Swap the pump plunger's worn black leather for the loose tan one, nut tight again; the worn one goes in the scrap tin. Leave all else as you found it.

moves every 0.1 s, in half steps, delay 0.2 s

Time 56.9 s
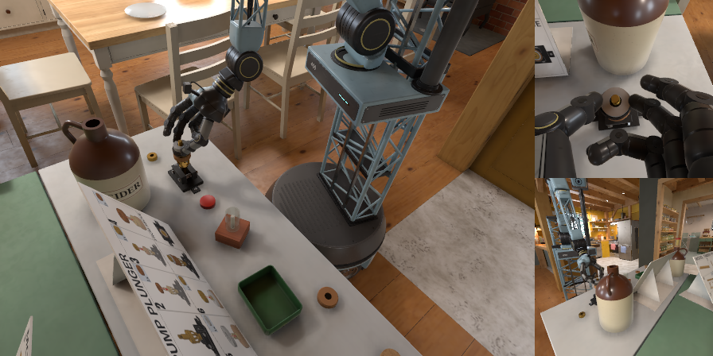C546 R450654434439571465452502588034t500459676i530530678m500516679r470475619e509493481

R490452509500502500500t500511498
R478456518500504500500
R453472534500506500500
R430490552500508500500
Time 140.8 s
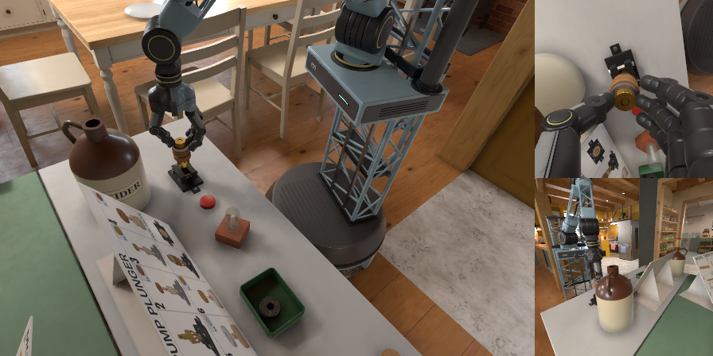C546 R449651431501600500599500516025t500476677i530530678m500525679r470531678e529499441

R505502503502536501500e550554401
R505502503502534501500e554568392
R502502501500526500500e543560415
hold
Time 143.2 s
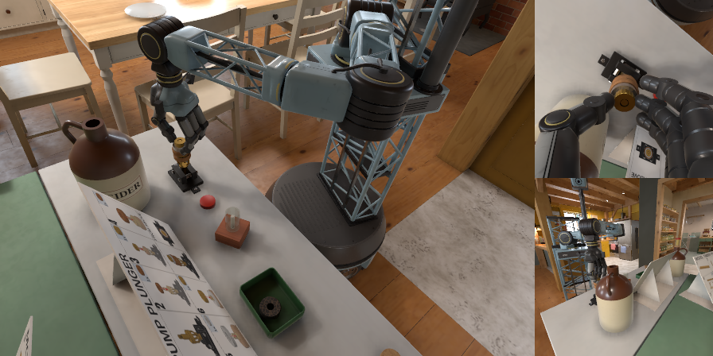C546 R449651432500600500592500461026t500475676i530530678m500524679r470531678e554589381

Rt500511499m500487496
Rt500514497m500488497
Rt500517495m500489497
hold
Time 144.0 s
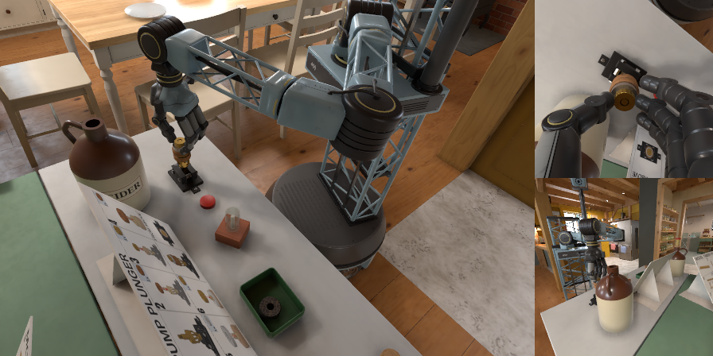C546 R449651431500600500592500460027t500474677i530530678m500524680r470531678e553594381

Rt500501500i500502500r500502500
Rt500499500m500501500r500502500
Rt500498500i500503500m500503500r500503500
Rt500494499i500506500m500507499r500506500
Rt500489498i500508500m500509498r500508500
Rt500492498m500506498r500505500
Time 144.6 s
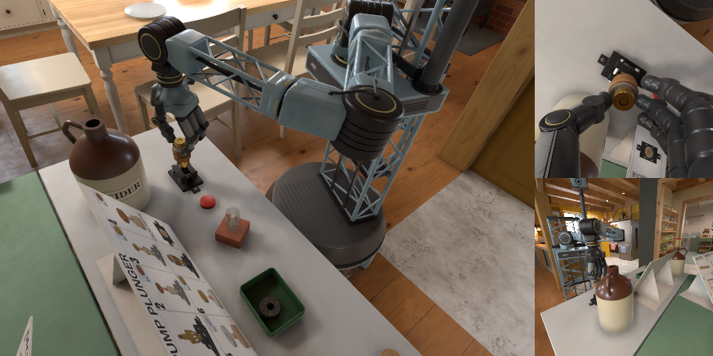C546 R449651431500600500592500460034t500471677i530534678m500528680r470534678e554594381

Rt500497499i500502500m500502499r500502500
Rr500499500
Ri500498500r500498500
Rt500501500i500498500m500499500
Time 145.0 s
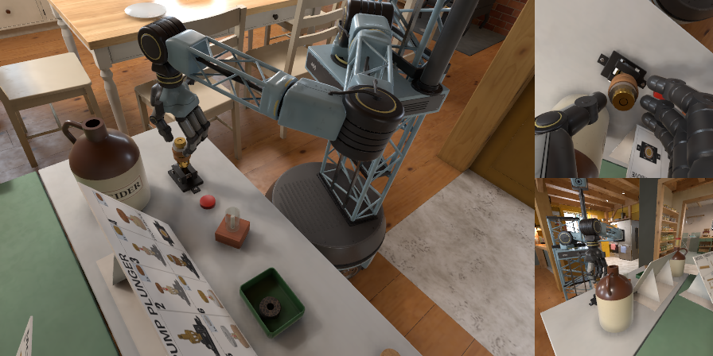C546 R449651431500600500592500460045t500464676i530538678m500533678r470538678e554594381

Ri500497500r500497500
Ri500497500r500497500
Ri500497500r500497500
Ri500497500r500497500
Rr500497500
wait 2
Rt500513500m500491501
hold
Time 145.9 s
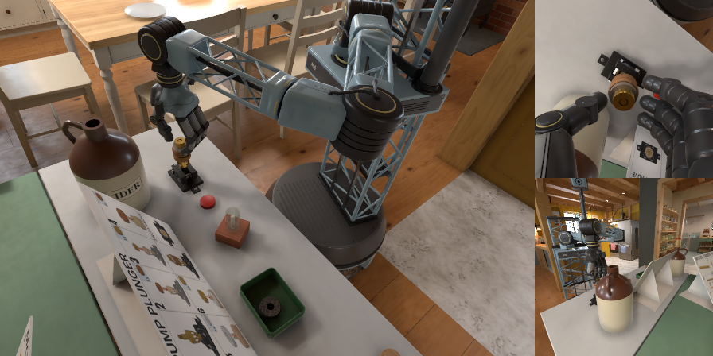C546 R449651431500600500592500460044t500465676i530533678m500532678r470532678e554594381

Rt500510500m500490500
Rt500506500m500492499
Rt500508499m500490498
Rt500511498m500489498
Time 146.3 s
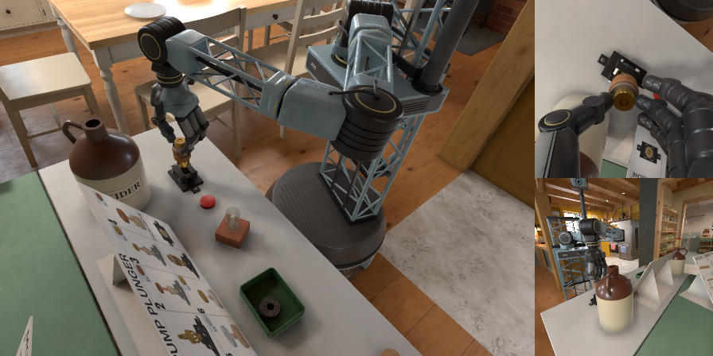C546 R449651431500600500592500460026t500474677i530533678m500524679r470532678e553594381

Rt500514496
Rt500516495
R502502500t500517493
Rt500518492
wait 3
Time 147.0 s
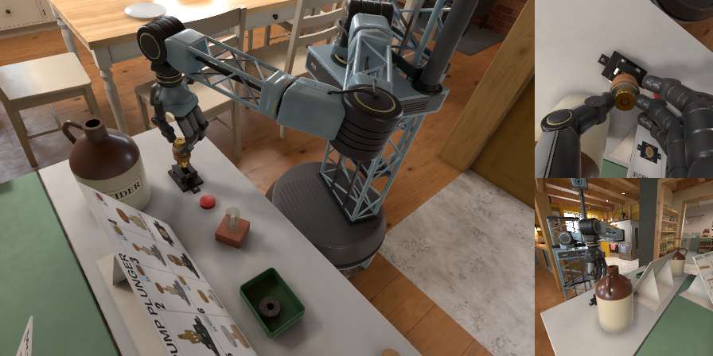C546 R449651431500600500592500460025t500477676i530533678m500525680r470532678e553594381

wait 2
Rt500501500m500494499
Rt500501500m500499500
Rt500500499i500501500m500501500r500501500
Rt500501499
Rt500501499i500502500m500502500r500502500
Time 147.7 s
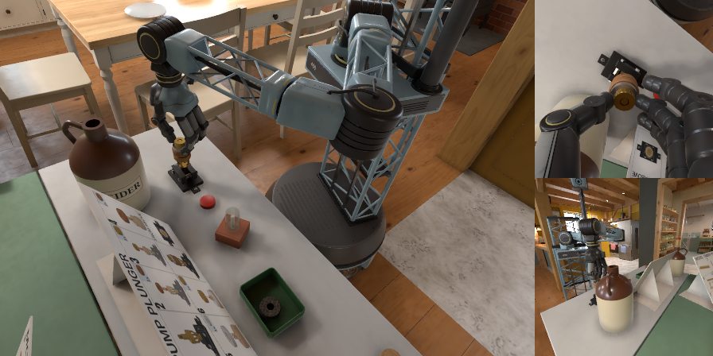C546 R449651431500600500592500460028t500474677i530533678m500525680r470532678e553594381

Rt500500499i500502500m500502500r500502500
Rt500496500i500505500m500506500r500505500
Rt500491499i500506500m500508499r500506500
Rt500490499i500504500m500506498r500504500
Rt500495499i500501500m500502498r500501500
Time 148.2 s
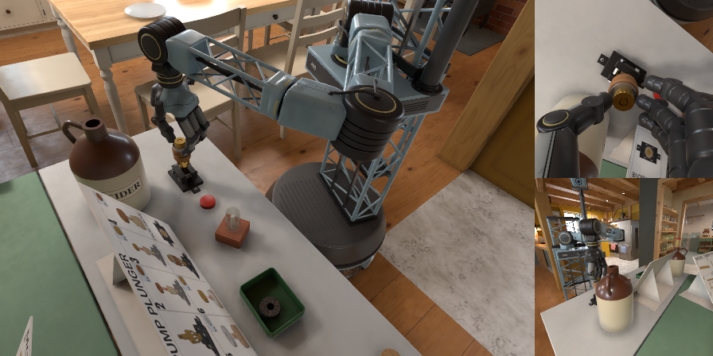C546 R449651431500600500592500460038t500470676i530538678m500531680r470537678e554594381

Rt500499500i500499500m500500499r500499500
R500500502500498500500i500498500r500498500
Ri500498500r500497500
Ri500497500r500497500
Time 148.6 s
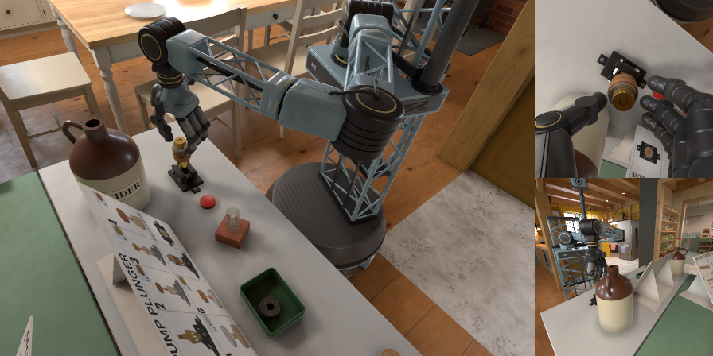C546 R449651431500600500592500460045t500465675i530539678m500533678r470538678e554594381

R500500500500498500500i500497500r500497500
R500500500500494500500i500497500r500497500
R500500500500478500500i500497500r500497500e500500500
R500500500500450500500i500497500e500500500
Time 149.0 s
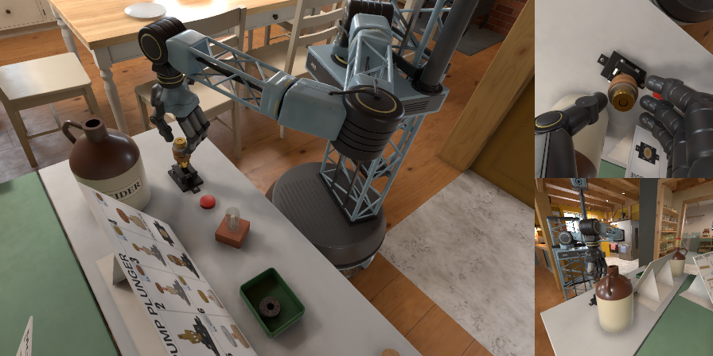C546 R449651431500600500593500464045t500465676i530535678m500533678r470534678e554594381

R500500500500426500500e501502498
R500500500500416500500
R500500500500416500500e500498500
R500498500500418500500
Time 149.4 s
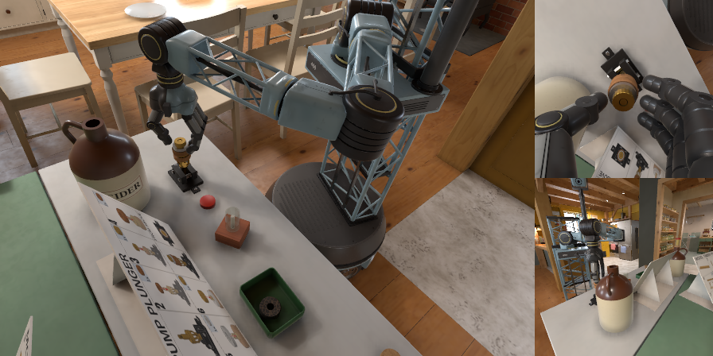C546 R449651431500600500598500518045t500465676i530533678m500533678r470533678e554593381

R500500500500418502500e506498499
R502500500498416500500e502496500
R502500500500416500500e502500500
R500500500500416500500e502494500
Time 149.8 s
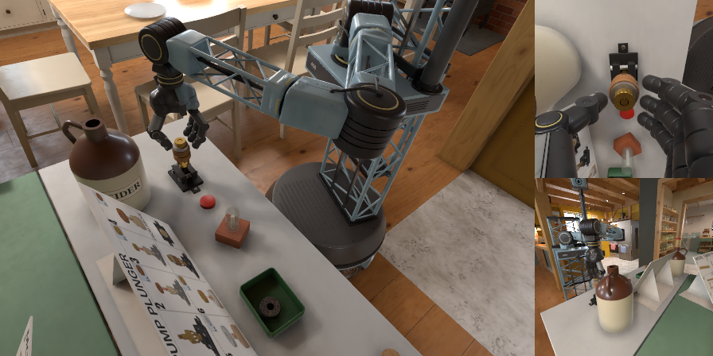C546 R449651431500600500570500572045t500465676i530533678m500533678r470533678e554593381

R500500500500416500500e500496500
R500500500500416500500e500498500
R500500502500418500500
R502500501500418500500e504490499
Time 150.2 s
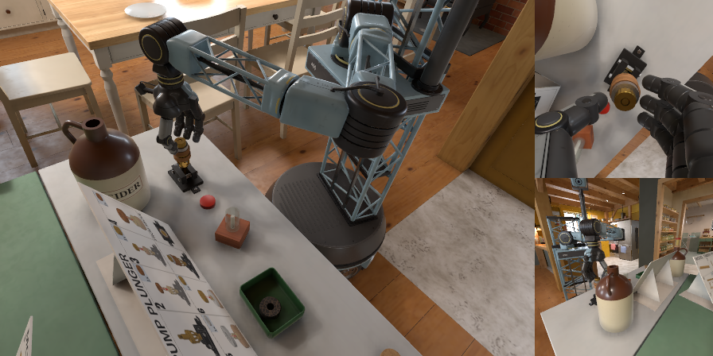C546 R449652431500600500522500597045t500465676i530533678m500533678r470533678e554592381

R500500502500416500500e500498500
R500500500500416500500e500498500
R500500500500416500500e500498500
R500500500500420500500
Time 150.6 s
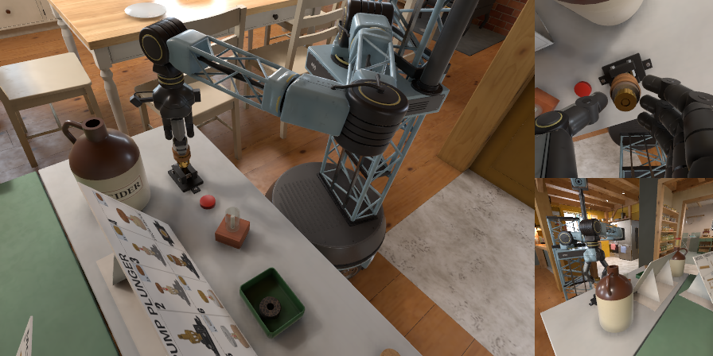C546 R449652431500600500461500592045t500465676i530533678m500533678r470533678e554591381

R500500500500448500500
hold
hold
hold
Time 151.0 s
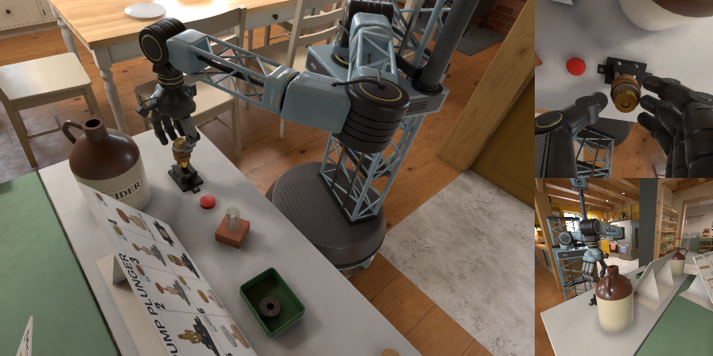C546 R450651431500600500429500571045t500465676i530533678m500533678r470533678e555589381

Rt500512500m500491501
hold
Rm500490500
Rm500489499
Rt500504500m500488498
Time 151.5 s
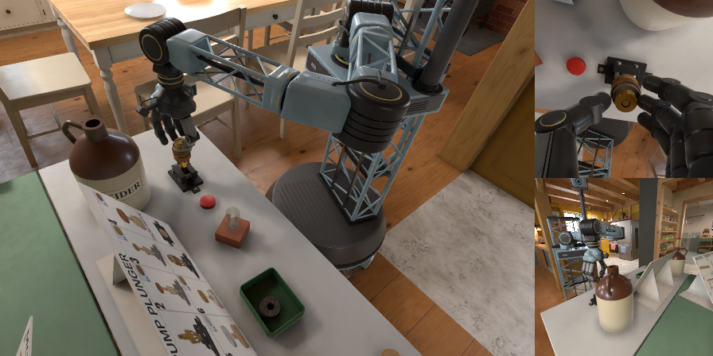C546 R449651431500600500430500571029t500475676i530533678m500527679r470533678e555589381

Rt500505500
Rt500507499
Rt500509498
Rt500510497
Rt500511497
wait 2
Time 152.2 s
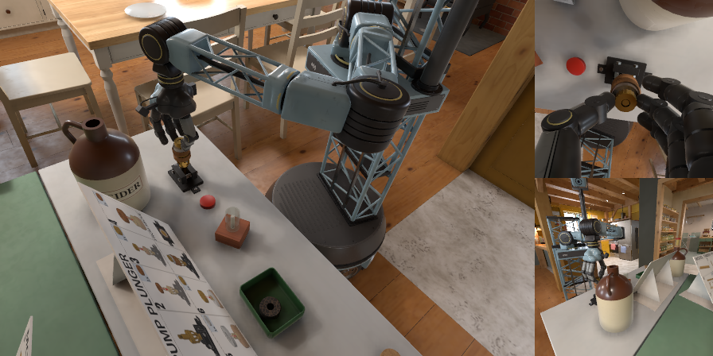C546 R450651431500600500430500571026t500477676i530533678m500527680r470533678e555589381

R500502502500522500500e498508500
R500502502500548500500e498510500
R500502502500568500500e496512501
R500502502498578500500
R501502504498580500500e498502500
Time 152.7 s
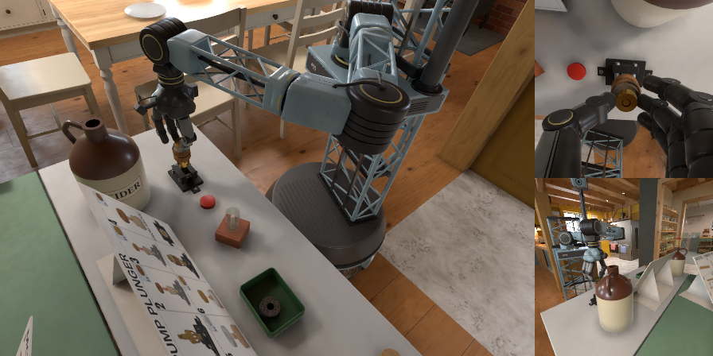C546 R450651431500600500447499585026t500478676i530533678m500527680r470533678e555591381

R501502504500574498500e496506501
R501502504500560498500
R501500504500534500500
Rt500500498
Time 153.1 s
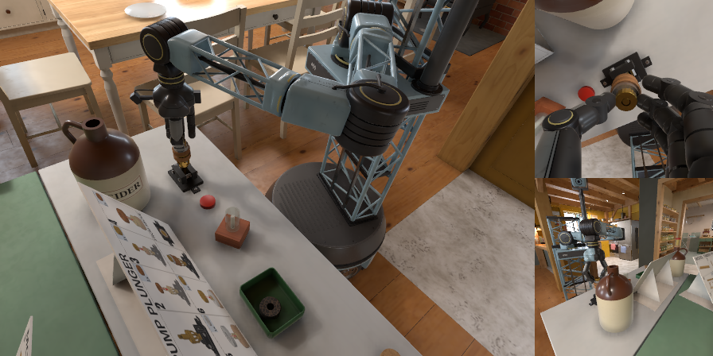C546 R449651431500600500504500600026t500477677i530533678m500527680r470533678e555591381

hold
Rt500501497
R502500500500504500500t500504497
R502500500500518500500t500508497
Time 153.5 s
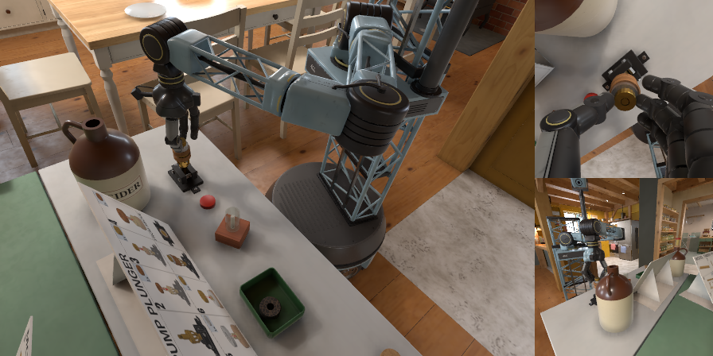C546 R449651431499600500509500600027t500474676i530533678m500524680r470533678e555591381

R502500500500532498500t500511498e496502501
R500500500498538499500t500513498
R500500500498538500500
R502500501500538500500t500503500e500506500
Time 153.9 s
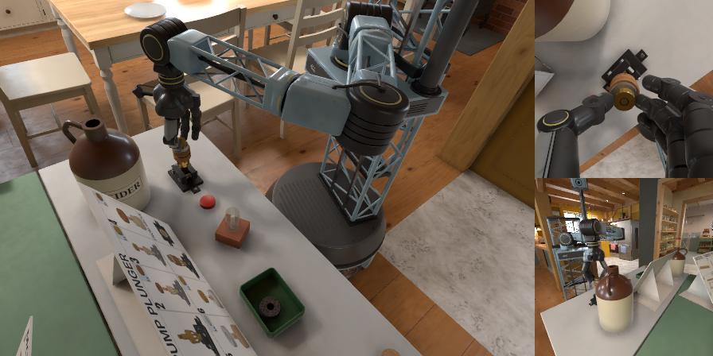C546 R450651431500600500524500597026t500475676i530533678m500524680r470533678e554591381

R502502501500540500500t500504499
R500502502500540500500
R500502502500538500500t500508498e498504500
R500502500500538500500t500511497
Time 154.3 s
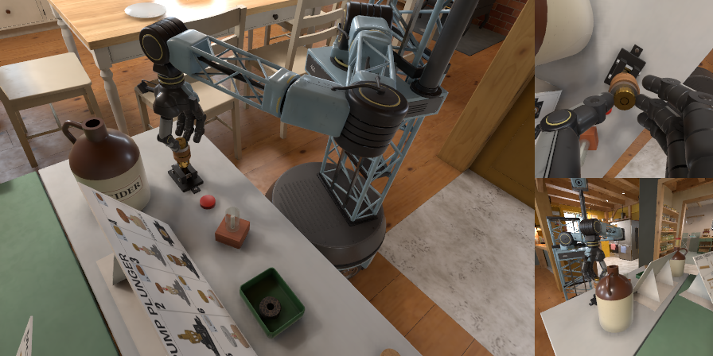C546 R450651431499600500550500587027t500475677i530533678m500525680r470533678e555591381

R500502500500528500500t500513496
R500502502498514500500t500515495e498504500
Rt500516494
Rt500517493
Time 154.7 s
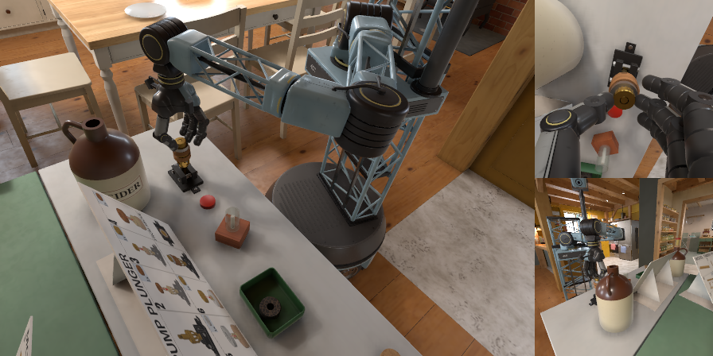C546 R450651431500600500568500574026t500475677i530533678m500524680r470533678e555592381

R500500502500500500500t500518492
Rt500519492
hold
hold
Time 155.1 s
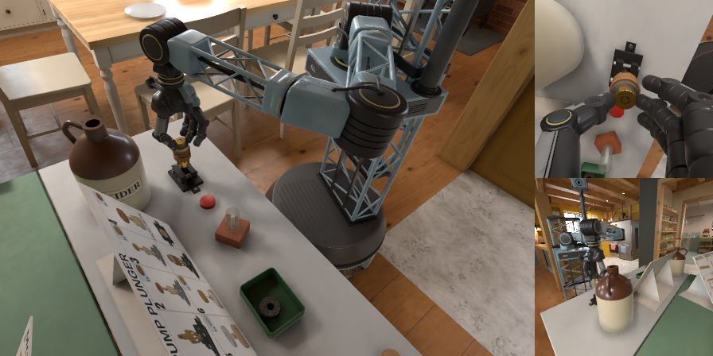C546 R450651430500600500568500573025t500477676i530533678m500526680r470533678e555592381

hold
R501498504500516500500
R501498504500532500500t500518493e498504500
R501500504498538500500
R501498506498540500500t500517494
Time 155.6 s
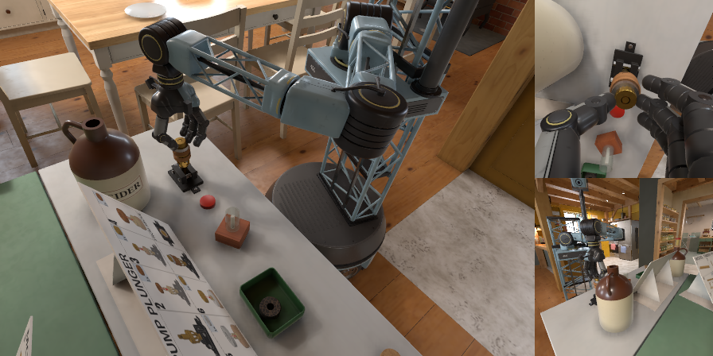C546 R450651430500600500576500565024t500478675i530533678m500526680r470533678e555592381

R502498508500540500500t500516494e498502500
R502498508500540500500t500515495e498510500
R502500508500540502500t500515495
R502500508500538500500t500515495
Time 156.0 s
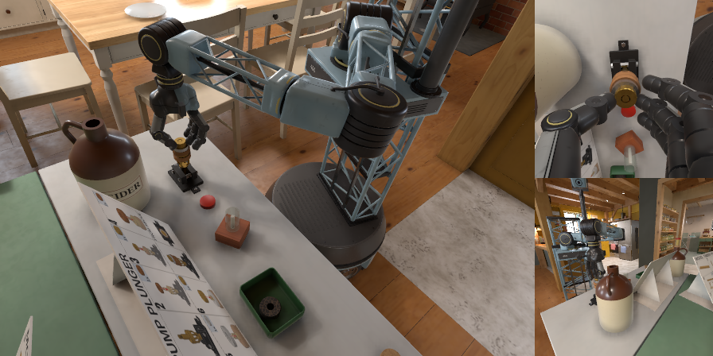C546 R449651430500600500589500545024t500478676i530533678m500525680r470533678e554593381

R502500508500530500500t500515495
R502502508500520500500
R502502508500516502500t500516494e500508500
R500498502500500500500t500516493
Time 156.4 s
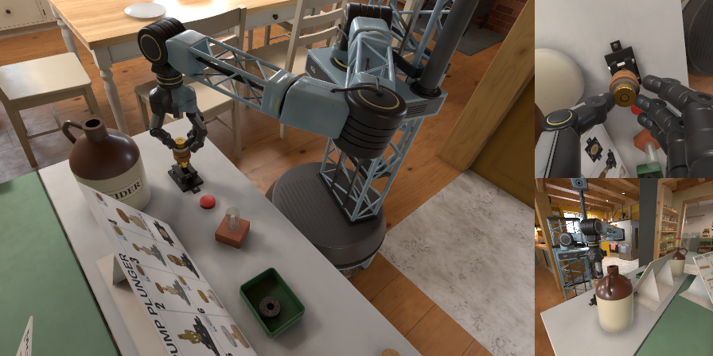C546 R449651429500600500597500523024t500477676i530533678m500524679r470533678e554592381

hold
Rt500516493
Rt500515493
Rt500514494
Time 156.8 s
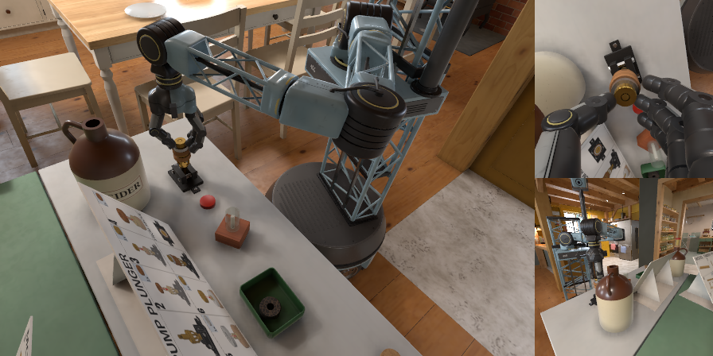C546 R449651429501600500597499524023t500478676i530533678m500524680r470533678e554592381

Rt500511495m500492498
Rt500505498m500497499
Rt500501500m500501500
Rt500501500i500501500r500501500
Rt500500499i500502500m500501500r500502500
Rt500500499m500501500
Rt500499499i500503500m500503500r500503500
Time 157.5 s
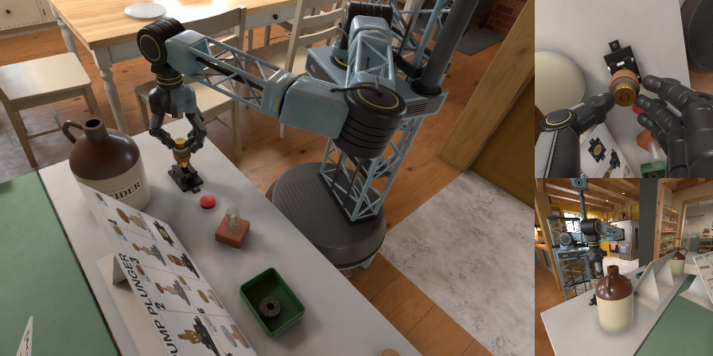C546 R449651429501600500597500523027t500475676i530533678m500525680r470533678e554592381

Rt500494500i500506500m500507500r500506500
Rt500489500m500508499
Rt500489500i500503500m500505499r500503500
R500498500t500495500m500501499r500499500
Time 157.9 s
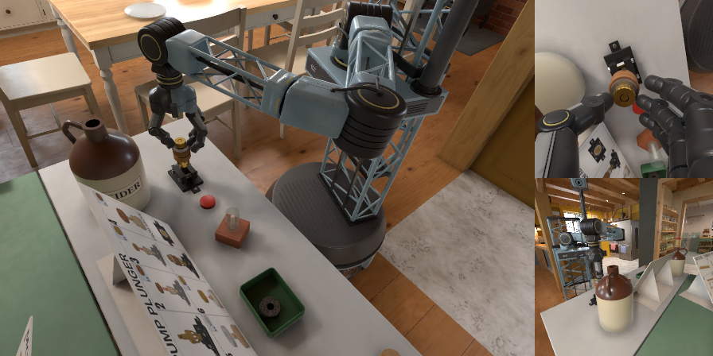C546 R449651430500600500597500523038t500470676i530539678m500531679r470538678e554592381

R500488500t500496500i500503500m500503499r500503500
R500472500500496500500t500495500i500507500m500506499r500506500
R500456500504488501500t500491500i500510500m500510500r500510500
R502448501509476502500t500489500i500511500m500511500r500511500e512484499
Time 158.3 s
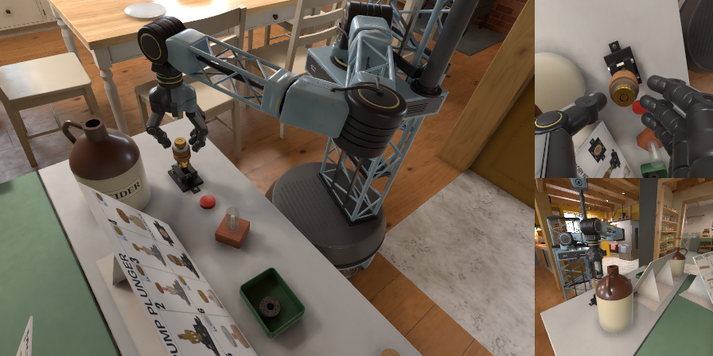C546 R449649430500600500597500523048t500463676i530541678m500534678r470540678e554590381

R507450502514460505500t500488500i500511500m500511500r500511500e526496496
R512454505516450508500t500491500m500509500r500508500e539504492
R514454507517446512500i500504500r500504500e548502492
R516458508517444512500i500501500r500501500e557506490
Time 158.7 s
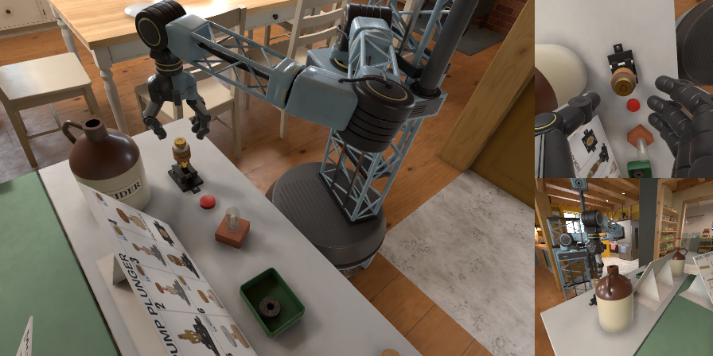C546 R451638430495600508587500549074t500450676i530555678m500548678r470554678e559588381

R516458508516444515500i500499500m500501500r500498500e558504494
R517458510514444515500i500498500e560502493
R520460514513446518500i500497500r500497500
R520458514511446518500i500497500r500497500
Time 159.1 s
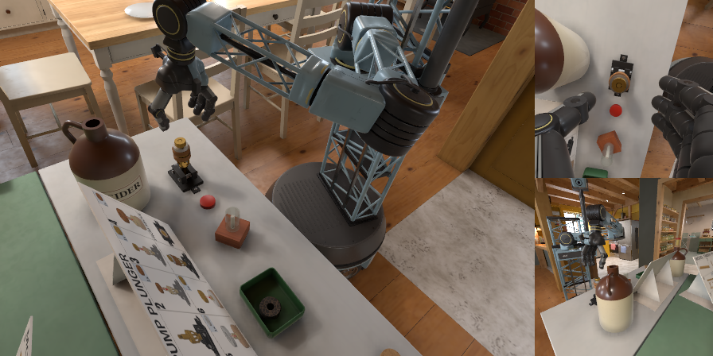C546 R453630432482597514564501577079t500448676i530555678m500550678r470554678e571589379

R522462515509446518500i500497500e560490500
R520466516509450518500i500497500e554492501
R515474513506460515500e538488503
R510482508502474510500e525486502
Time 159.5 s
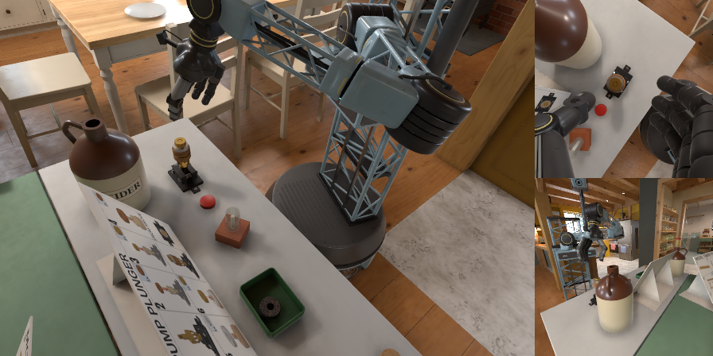C546 R458620435463592509524500597079t500448676i530552678m500550678r470551678e584586379

R505492503501488506500e515498501
R502498501500496502500
hold
hold
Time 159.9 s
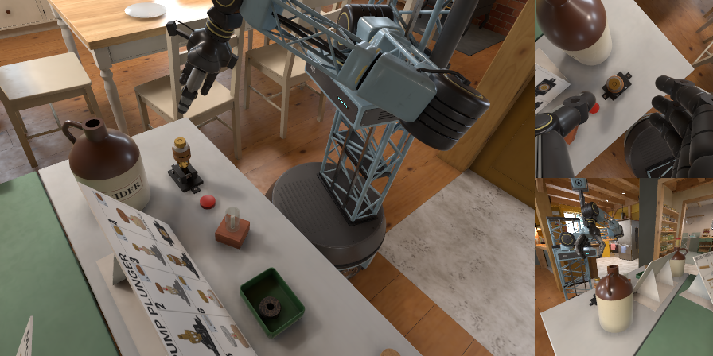C546 R459618436457590505511500599079t500448676i530551678m500550678r470551678e587584379

hold
hold
hold
hold
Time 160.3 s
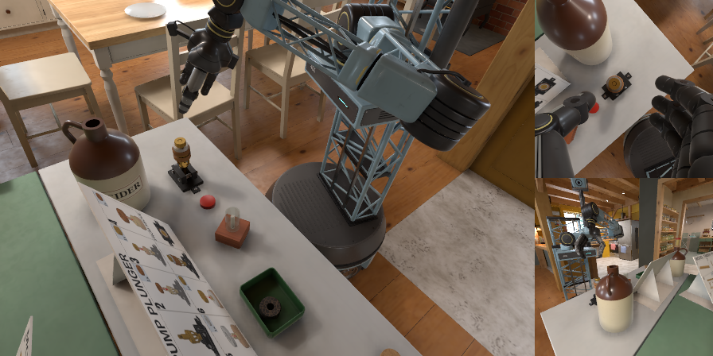C546 R459618436457590505511500599079t500448676i530551678m500550678r470551678e587584379

hold
hold
hold
hold
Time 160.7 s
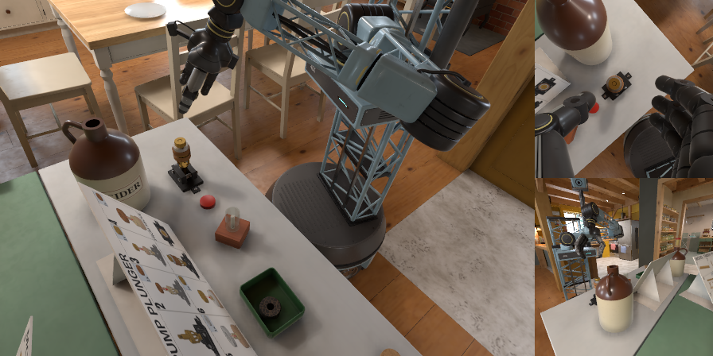C546 R459618436457590505511500599079t500448676i530551678m500550678r470551678e587584379

hold
hold
hold
hold
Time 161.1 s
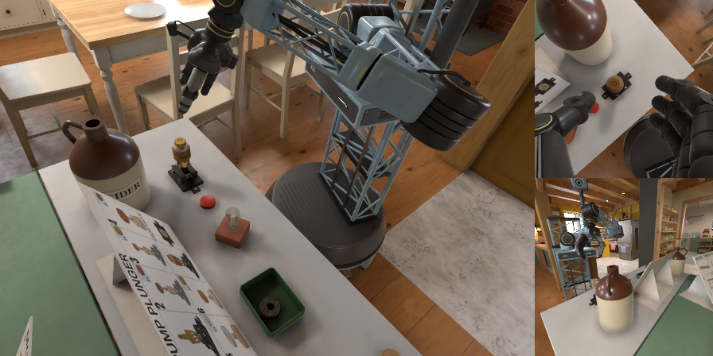C546 R459618436457590505511500599079t500448676i530551678m500550678r470551678e587584379

done
